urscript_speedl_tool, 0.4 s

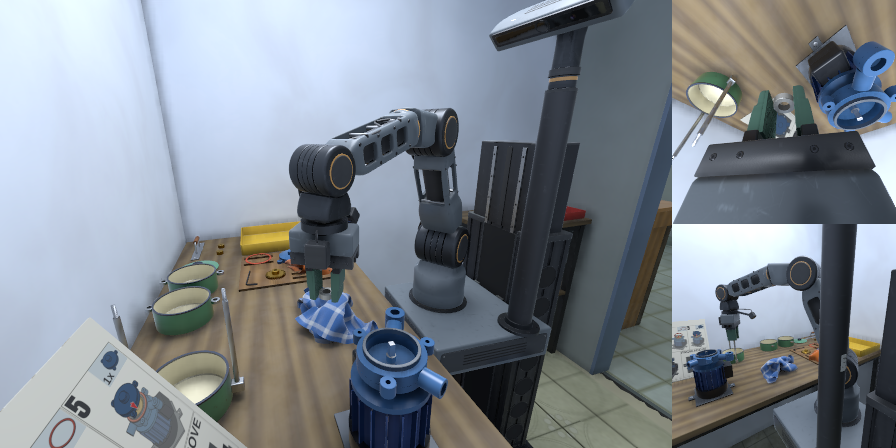R -21 241 426, 0 100 1, 97 1 -26, 24. Base. Camera 445, -1 30 95, 100 2 0

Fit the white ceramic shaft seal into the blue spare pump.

speedl(in_tool([-0.153, 0.165, -0.015, 0.00, 0.00, -0.15]), a=5)
rq_move(213)
set_base([0.000, 0.000, 0.000])
